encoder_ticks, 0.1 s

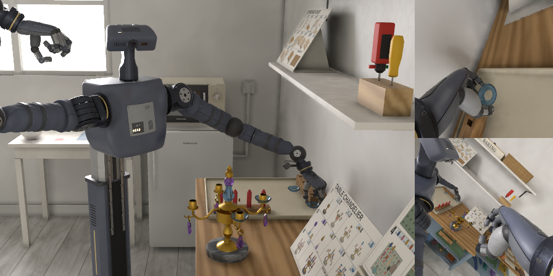R joints 123 83 -40 93 142 -113 -3, 220 -380 689, 17 30 -94, 47 81 34, 13, tips 18 27 107, 18 67 108, 6 43 74, -10 40 66, -22 39 60. L joints 18 59 -21 56 86 -41 -36, 521 604 39, 1 2 -100, -100 7 -1, 35, tips 15 -12 124, 15 -80 125, 7 -44 67, -10 -41 60, -21 -40 54. Torso joints 747. Base. Camera 1444 -1076 829, -65 71 -26, 73 68 1
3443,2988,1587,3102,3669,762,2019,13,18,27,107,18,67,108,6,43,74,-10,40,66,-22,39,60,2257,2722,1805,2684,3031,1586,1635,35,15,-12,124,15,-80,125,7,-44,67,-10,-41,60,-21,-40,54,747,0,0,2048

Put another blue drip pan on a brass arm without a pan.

3443,2989,1587,3102,3669,762,2018,13,17,27,107,18,67,108,6,43,74,-10,40,66,-21,39,60,2188,2773,1823,2817,3059,1565,1633,20,15,-14,124,15,-77,125,7,-44,70,-10,-40,63,-21,-40,56,747,0,0,2048
